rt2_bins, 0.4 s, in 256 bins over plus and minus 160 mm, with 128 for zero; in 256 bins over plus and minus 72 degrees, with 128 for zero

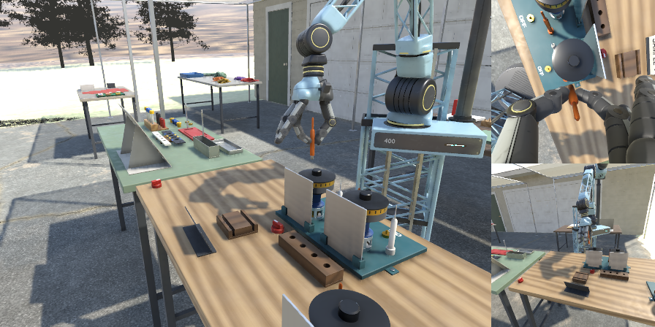R 471 -284 1101, 21 6 -98, 49 -87 5, 5, tips 0 -17 173, 30 108 170, 0 12 175, -30 95 175. Base. Camera 1430 -121 1362, -88 -34 -33, -36 93 -3

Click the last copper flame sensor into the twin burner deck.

0 96 129 70 128 128 109 255 128 128 128 128 128 128 128 128 128 128 128 128 128 128 128
